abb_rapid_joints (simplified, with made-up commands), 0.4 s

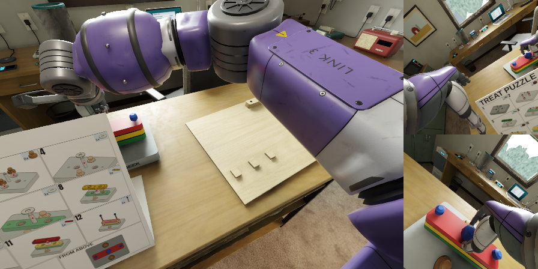R joints 131 9 -105 78 66 -66 76, 629 57 120, 0 0 -100, 100 4 0, 26, tips 16 18 124, 15 75 126, 6 43 74, -10 40 66. L joints 142 82 -69 105 89 -95 23, 453 398 348, 0 0 -100, -100 0 0, 96, tips 15 12 123, 21 -106 124, 4 -106 125, -13 -107 122. Torso joints 359. Base. Head -27 45. Camera 178 -37 440, 62 -32 -71, -46 -89 0
T_ROB_R: MoveAbsJ [130.5,8.8,-104.8,78.0,65.6,-66.2,75.6], v10, fine, tool0;
T_ROB_R: g_MoveTo 26.4;
T_ROB_R: Set_thumb [15.6,18.0,124.5];
T_ROB_R: Set_index [15.3,75.5,125.6];
T_ROB_R: Set_middle [6.0,43.3,74.0];
T_ROB_R: Set_ring [-10.2,39.9,66.0];
T_ROB_L: MoveAbsJ [141.6,81.5,-68.7,104.8,88.8,-95.1,22.9], v10, fine, tool0;
T_ROB_L: g_MoveTo 96.0;
T_ROB_L: Set_thumb [15.1,12.0,123.1];
T_ROB_L: Set_index [21.1,-105.7,124.2];
T_ROB_L: Set_middle [4.0,-106.2,125.3];
T_ROB_L: Set_ring [-12.5,-106.9,121.6];
Set_torso [358.9];
Set_base [0.0,0.0,0.0];
Set_head [-27.3,45.4];

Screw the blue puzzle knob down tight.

T_ROB_R: MoveAbsJ [130.5,11.4,-105.3,79.2,67.7,-59.4,65.5], v30, fine, tool0;
T_ROB_R: g_MoveTo 25.9;
T_ROB_R: Set_thumb [15.5,17.5,124.5];
T_ROB_R: Set_index [15.8,76.0,125.6];
T_ROB_R: Set_middle [6.0,43.3,74.2];
T_ROB_R: Set_ring [-10.2,39.9,66.2];
T_ROB_L: MoveAbsJ [141.4,81.5,-68.8,105.0,88.8,-95.0,23.0], v10, fine, tool0;
Set_torso [360.1];
Set_base [0.0,0.2,0.0];
